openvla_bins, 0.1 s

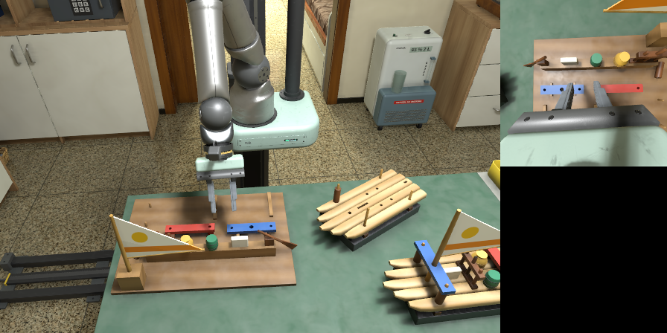R -64 96 937, 7 98 19, -99 8 -6, 38. Camera 780, -3 -77 -64

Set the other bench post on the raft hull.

110 134 127 124 133 132 88
